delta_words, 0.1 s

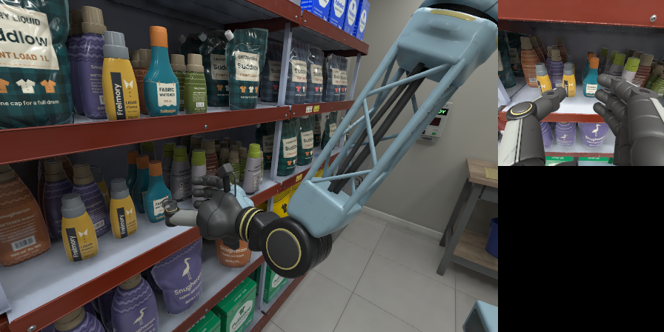R -124 259 464, -76 13 64, 65 1 76, 52, tips 0 -39 176, 30 36 178, 0 36 178, -30 36 178. Base. Camera 444, 2 35 94, 100 -6 0

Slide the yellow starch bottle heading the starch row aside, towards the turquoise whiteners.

R left 42 down 5 away 19 tipaway 1 tipleft 2 close 1t500500500i500500501m500500501r500500501 B500500500
